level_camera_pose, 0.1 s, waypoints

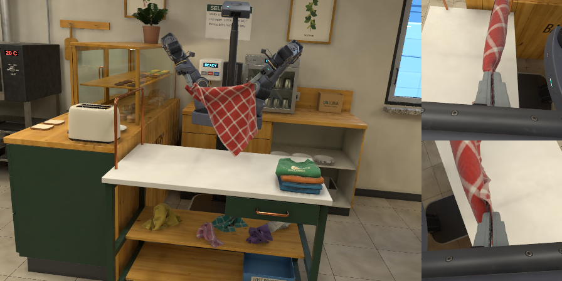R -96 261 2089, 46 87 -20, -39 0 -92, 3. L 242 213 2030, -70 71 10, 14 0 99, 3. Base. Camera 1452, 2 27 96, 100 -6 0
R476565772546587480461500408003 L561553757430571510514500599003 B500500500

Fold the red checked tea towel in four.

R476565772545587480460500408003 L560554757430571510514500599006
